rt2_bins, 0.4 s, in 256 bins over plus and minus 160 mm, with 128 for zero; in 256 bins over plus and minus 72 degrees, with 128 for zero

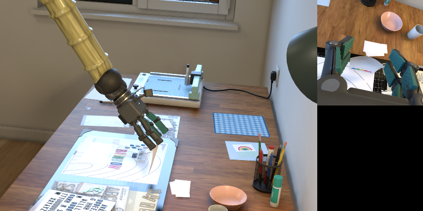R 638 -602 898, 45 -54 -71, -76 -65 1, 73. Camera -225 -1687 1544, 58 73 -36, 79 -60 5

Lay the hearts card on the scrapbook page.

0 136 129 121 128 128 134 89
